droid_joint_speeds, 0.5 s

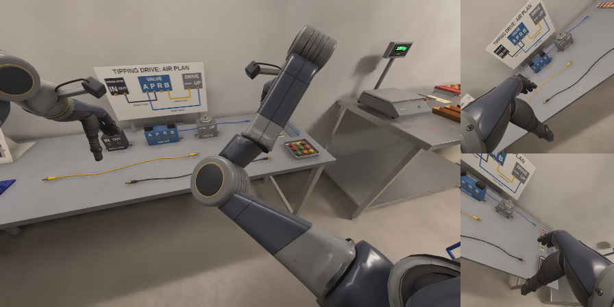R joints -33 93 49 84 -58 -97 -36, 586 -224 355, 12 -3 -99, 99 -6 12, 96, tips 15 -12 123, 21 106 124, 4 106 125, -13 107 122, -28 104 102. L joints 50 95 -52 90 72 -98 34, 536 254 333, 0 0 -100, -100 0 0, 96, tips 15 12 123, 21 -106 124, 4 -106 125, -13 -107 122, -28 -104 102. Torso joints 575. Base. Head -10 40. Camera 118 -13 596, 76 -14 -64, -18 -98 0

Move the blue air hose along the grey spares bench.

[0.68, -0.30, -0.64, -0.09, 0.84, -0.02, 0.24, 0.00, 0.000, 0.000, 0.000, 0.000, 0.000, 0.000, 0.000, 0.000, 0.000, 0.000, 0.000, 0.000, 0.000, 0.000, 0.000, 0.00, 0.00, 0.00, 0.00, 0.00, 0.00, 0.00, 0.00, 0.000, 0.000, 0.000, 0.000, 0.000, 0.000, 0.000, 0.000, 0.000, 0.000, 0.000, 0.000, 0.000, 0.000, 0.000, -0.002, 0.000, 0.000, 0.000, 0.00, 0.00]
